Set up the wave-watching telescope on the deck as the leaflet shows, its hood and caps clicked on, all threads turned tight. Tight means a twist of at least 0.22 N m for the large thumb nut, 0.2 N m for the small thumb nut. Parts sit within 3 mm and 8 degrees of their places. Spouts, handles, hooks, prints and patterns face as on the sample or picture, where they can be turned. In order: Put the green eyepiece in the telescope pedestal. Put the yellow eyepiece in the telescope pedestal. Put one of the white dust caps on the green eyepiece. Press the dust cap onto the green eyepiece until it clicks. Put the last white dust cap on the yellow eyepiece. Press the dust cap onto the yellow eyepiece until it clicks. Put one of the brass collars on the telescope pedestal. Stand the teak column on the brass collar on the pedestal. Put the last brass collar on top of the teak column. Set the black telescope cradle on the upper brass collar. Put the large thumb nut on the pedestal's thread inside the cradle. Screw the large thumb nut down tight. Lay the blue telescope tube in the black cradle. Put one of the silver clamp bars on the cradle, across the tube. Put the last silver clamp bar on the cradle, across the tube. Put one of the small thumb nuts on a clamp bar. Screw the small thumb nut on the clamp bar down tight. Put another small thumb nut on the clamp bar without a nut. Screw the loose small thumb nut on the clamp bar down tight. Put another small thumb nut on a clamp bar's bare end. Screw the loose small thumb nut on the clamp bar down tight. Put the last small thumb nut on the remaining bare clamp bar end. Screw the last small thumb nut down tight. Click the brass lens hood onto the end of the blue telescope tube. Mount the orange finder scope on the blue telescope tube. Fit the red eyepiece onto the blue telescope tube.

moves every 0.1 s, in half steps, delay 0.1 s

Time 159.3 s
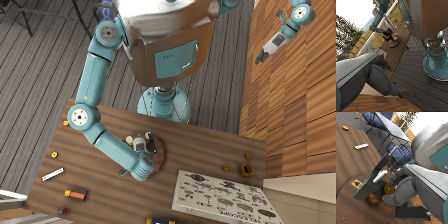C571 R470748288500600500485500599034t515521625i524570626m506570625e425685307 L610707389500600500572500570033t515486624i515420625m506456574e613643470

R499502498500588500500t500508498i500493498m500497498
R500502500500608500500t502514497i499490498m500493498
R500500500500616500500t503517496i499490497m500492497
R499500498499616498500
R499500498497616499500t503518496i498489497m499492497
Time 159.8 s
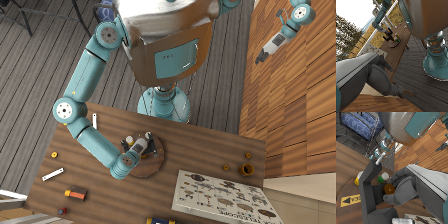C571 R470748288499600500562500578031t514523624i524568626m507569625e411686313 L610707389500600500572500570033t515486624i515420625m506456574e613643470

R497500499498616501500
R498500501500612500500t503517496
R497500499499606498500
R498500501499592498500
R498500501499582498500
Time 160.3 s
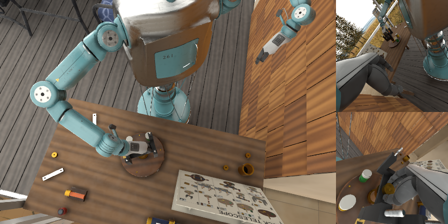C571 R470748288499600500600501493030t515523624i524569625m506568625e392679326 L610707389500600500572500570033t515486624i515420625m506456574e613643470

R499500503499576498500
R501500502499576498500e487510521
R501500502500578500500e495538524
R501500502498584501500
R501500502498596501500
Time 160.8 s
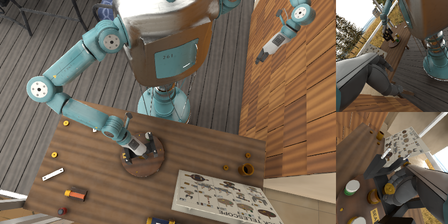C571 R470748288499600501573501431030t515523624i524569625m506568625e388679331 L609707389500600500572500570033t515486624i515420625m506456574e613643470

R500498500497608499500
R500498500497616499500
R502498499498614501500t502512497i499492498m500495498
R503498501498596501500t500504500i500498500m500499500
R503498501498570501500t500499500i500501500m500501500
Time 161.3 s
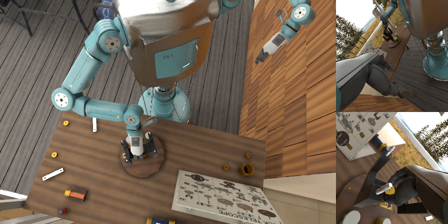C571 R470748288500600501488501401031t515523624i524568625m506568625e399700332 L609707389500600500572500570033t515486624i515420625m506456574e613643470

R501498502498538501500i500502500m500501500
Rt501499500i500502500m500502500
Rt501498500i500503500m500502500
Rt501494500i500507500m500506500
Ri500507500m500506500
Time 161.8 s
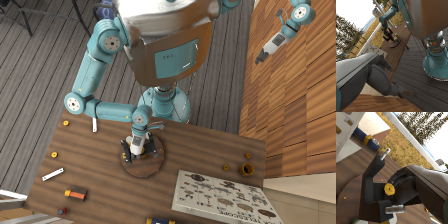C571 R470748288500600500465500406037t515520624i524572626m506572625e409708332 L609707389500600500572500570033t515486624i515420625m506456574e613643470

Rt500496500m500505500
hold
R500500500500492500500
R500500500500476500500
R500500500500448500500
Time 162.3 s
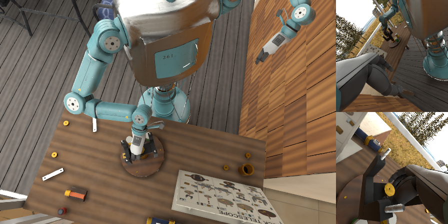C571 R470748288500600500468500405048t515515625i524578626m506578625e408708332 L610707389500600500572500570033t515486624i515420625m506456574e613643470

R499500498500420500500
R500500500502402499500
R500500500502396499500
R500498500502396499500
R500500500502396499500
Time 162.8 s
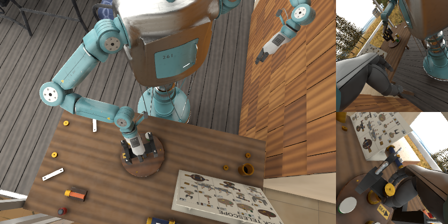C571 R470748288499600500542501409048t515515625i524578626m506578625e392691333 L609707389500600500572500570033t515486624i515420625m506456574e613643470

R499498498501404497500e481434487
R498498496501414497500
R498498496499420498500
R499500498499422498500
R500498500500420500500
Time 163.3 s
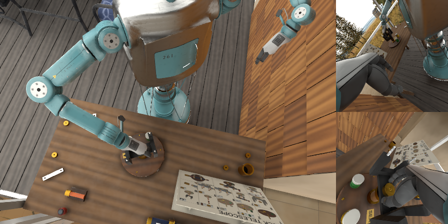C571 R470748288499600500594501467048t515515625i524578626m506578625e388678330 L610707389500600500572500570033t515486624i515420625m506456574e613643470

R503498501502416499500
R503498501502406499500
R503500501502398499500m501501500
R502500499500394500500
R502500499500394500500
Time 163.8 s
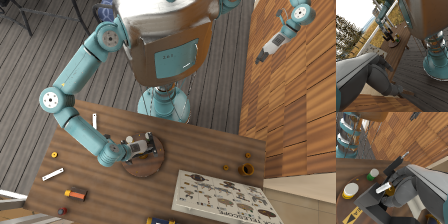C571 R470748288500600500589500545048t515515624i524578626m506578625e398685323 L610707389500600500572500570033t515486624i515420625m506456574e613643470

R501500502500394500500e582512448
R500500500501394502500t500505500i500495500m500496500
R499500503499394503500t500510500i500494500m500495500
R500500500499398503500t500505500i500494500m500495500
R500500500499414503500t500505500i500494500m500495500e555482471
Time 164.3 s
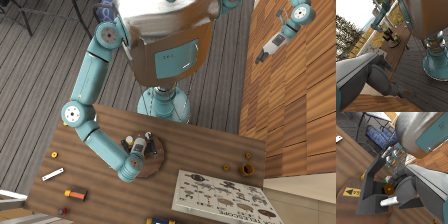C571 R470748288501600500525500597041t515519625i524574626m507575625e418689311 L610707389500600500572500570033t515486624i515420625m506456574e613643470

R500500500499444503500t500499500i500495500m500495500e532466474
R497500499499496503500t500504499i499498499m500499499
R497502499500544500500t501510498i499496499m500497499e474490505
R497502499500584500500t501517496i499493498m500495498
R500500500500606500500t502516496m500494498
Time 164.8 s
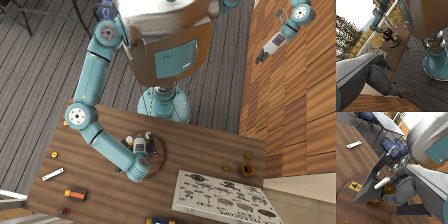C571 R470748288500600500506500600032t515523624i524570625m507571625e423684307 L610707389500600500572500570033t515486624i515420625m506456574e613642470

R500500500500614500500t502516496i499491498m499492498
R501500502497616499500
R501500502497616499500
R500500500499614498500t503516496m500493498
R500500500500610500500
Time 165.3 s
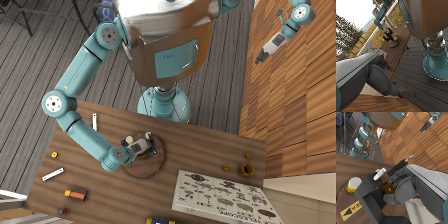C571 R470748288499600499582501557030t514524624i524569625m506569625e402683318 L609707389500600500572500570033t515486624i515420625m506456574e613642470

R500500500500604500500
R500500500499594498500
R500500500499582498500
R500500500499576498500
R501500502500576500500e489510518
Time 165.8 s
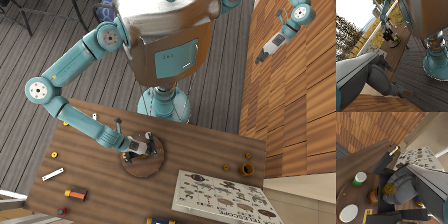C571 R470748288499600500594501467030t515524624i524569625m506569625e389676328 L610707389500600500572500570033t515486624i515420625m506456574e613642470

R503500501500578500500e493536523
R502500499500582500500
R502500499500596500500
R502500499498608501500
R501500497497616499500
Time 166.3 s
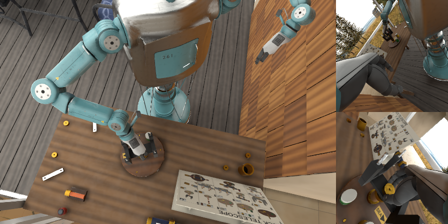C571 R470748288499600501546501411030t514524624i524569625m506569625e389683332 L609707389500600500572500570033t515486624i515420625m506456574e613643470

R499498498498614501500t503512498i499494499m500495499
R500498500500596500500t501504500i500498500m500498500
R502498499501574502500t499500500i500501500m500501500
R500500500501542502500t500499500i500501500m500501500
R500500500t501499500i500502500m500502500
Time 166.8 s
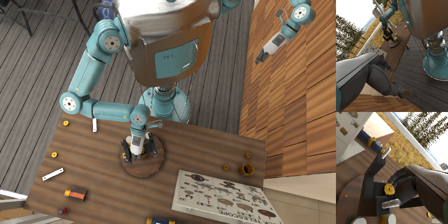C571 R470748288501600500467500405033t513522624i525570625m506571625e406705330 L610707389500600500572500570033t515486624i515420625m506456574e613643470

Rt501498500i500503500m500502500
Rt501495500i500507500m500506500
Rt501493500m500506500
Rt501495500i499505500
Rt501498500
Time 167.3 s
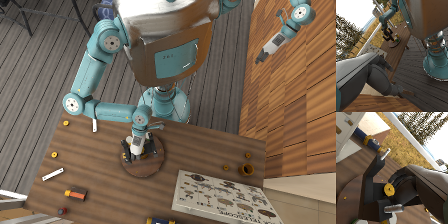C571 R470748288500600500465500406045t514517624i525577626m506577625e408706330 L610707389500600500572500570033t515486624i515420625m506456574e613643470

hold
R500500500500492500500
R500500500500478500500
R500500500500454500500
R500500500500424500500
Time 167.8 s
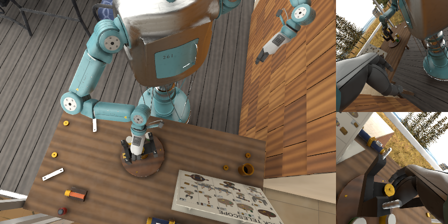C571 R470748288500600500475500403047t515516624i524578625m506578626e406705330 L610707389500600500572500570033t515486624i515420625m506456574e613643470

R500500500500402500500
R498500501500396500500
R498500501502396499500
R498500501502398499500
R500500500502404499500e481440491
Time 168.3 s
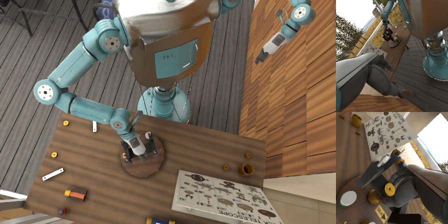C571 R470748289498600500557501418047t515516624i524578625m506578626e390686332 L609707389500600500572500570033t515486624i515420625m506456574e613643470

R499498498501414497500
R500498496501422497500
R500498496500424500500
R502500499500420500500
R501500502502416499500
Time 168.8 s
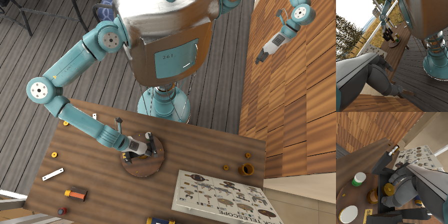C571 R470748288498600500597501477047t515516624i524578625m506578626e389678329 L609707389500600500572500570033t515486624i515420625m506456574e613643470

R503498501501408497500
R503498503502400499500m501501500
R503500501500394500500
R500500500500394500500
R500500500501394502500e584514447
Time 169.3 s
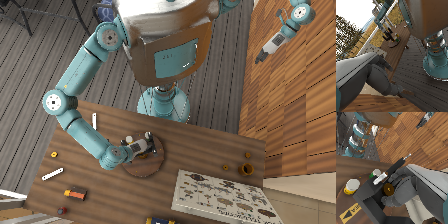C571 R470748288500600500581500558047t515516624i524578625m507578625e401686320 L610707389500600500572500570033t515486624i515420625m506456574e613643470

R500500500501394502500t500503500i500497500m500497500
R500500500499394503500t500505500i500491500m500495500e579496456
R499502503499396503500t500505500i500495500m500495500
R500500500499412503500t500505500i500495500m500495500e557486470
R500500500501436502500t500504500i500496500m500495500
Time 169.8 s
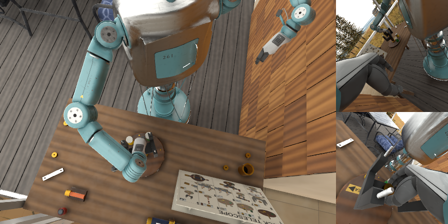C571 R470748288500600500503500600037t515520624i524572626m507573625e421687309 L610707389500600500572500570033t515486624i515420625m506456574e613643470

R499500498498484501500t500504500e507488492
R497502499498534501500t500501500i500498500m500499500
R497502499498574501500t500507499i500496499m500497499
R500502500500596500500t501513497i499493498m500494497
R500500500500604500500t502517496i499492498m499492497
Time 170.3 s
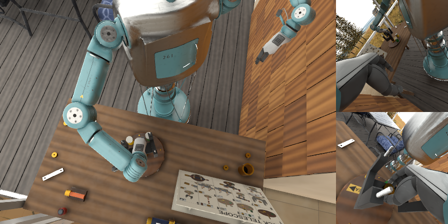C571 R470748288499600499518501598032t514522625i524570626m507570626e421686308 L610707389500600500572500570033t515486624i515420625m506456574e613643470

R500500500500604500500t503516496i499492498
R500500500499604498500t503517496i499491498m499491498
R500500500499604498500
R498498501499604498500
R498500501500604500500
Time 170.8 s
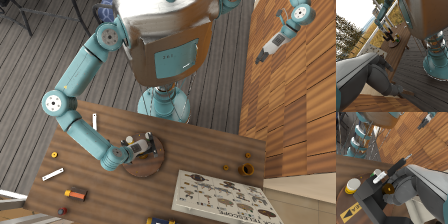C571 R470748288499600500590501544030t515523624i524569625m506568625e401684319 L609707389500600500572500570033t515486624i515420625m506456574e613643470

R498500501500596500500
R498500501499586498500
R498500501497580499500
R501500502500576500500
R501500502500574500500m500492497e489512520
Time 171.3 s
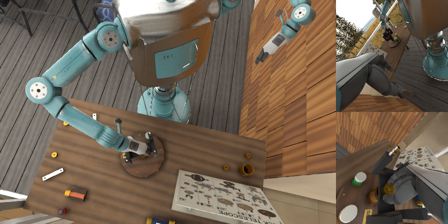C571 R470748288499600500594501466030t515523624i524569625m506568626e389677329 L610707389500600500572500570033t515486624i515420625m506456574e613643470

R501500502500570500500t501508498i499496499m500496498
R501500502498566501500t501500500i500501500m500499500
R500498500498540501500t501499500i500501500m500501500
R500498500498500501500t501498500i500502500m500501500
R500500500500464500500t501498500i500502500m500502500
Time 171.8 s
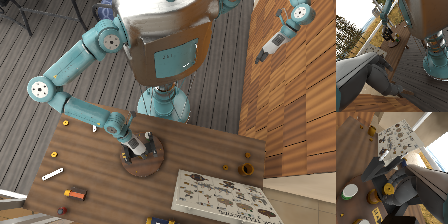C571 R470748288500600500568500427034t514521624i524570626m506570626e388680332 L610707389500600500572500570033t515486624i515420625m506456574e613643470

R500502500500444500500t501497500i500503500m500503500
R499502498500436500500t501494500i500507500m500509500
R499500498500432500500t500495500i500506500m500507500
R502498499500432500500t500497500
R500500500500434500500
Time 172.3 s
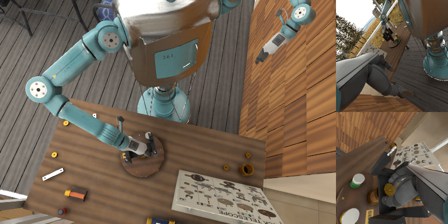C571 R470748288499600500593501463046t515516624i524577626m506578626e388677330 L609707389500600500572500570033t515486624i515420625m506456574e613642470

R501500502500452500500m501499500
R503498501499476498500m501499499
hold
hold
Rm500503500
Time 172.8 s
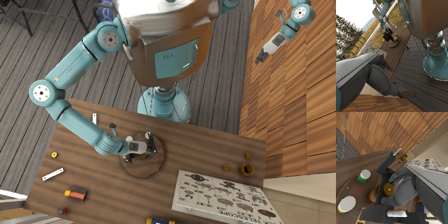C571 R470748288500600500600500496047t515515624i524578626m506575625e391679327 L609707389500600500572500570033t515486624i515420625m506456574e613642470

Rm500504500
hold
Rm501505500
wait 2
Rm500505501
Rt500504500i500496500m500499501
R503500503t500505500i500495500m500496500
R503500501501500502500t500505500i500495500m500495500
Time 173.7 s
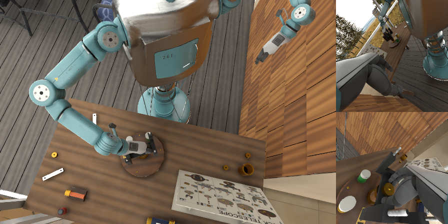C571 R470748288500600500600500496047t515516624i524577626m506577626e391679327 L609707389500600500572500570033t515486624i515420625m506456574e613642470

Rt500505500i500494500m500494500
Rt500504500i500494500m500495500
R498502501500502500500t500504500i500494500m500494500
Rt500499500i500499500m500494500
R498500501500508500500t501509498i499495498m500496498
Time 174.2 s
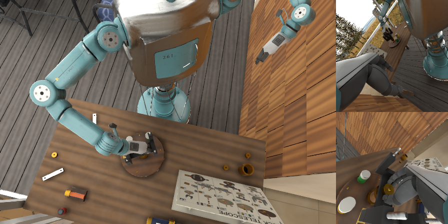C571 R470748288500600500600500496034t515522625i524570626m506570626e391680327 L610707389500600500572500570033t515486624i515420625m506456574e613642470

R498500501500514500500t502526492i498487496m499489495
R498502501500524500500t504540484i497479493m499482491
R498500501498530501500t505538485
R499500498500534500500t504530490i497484495m500485494
R499500498500534500500i497483495
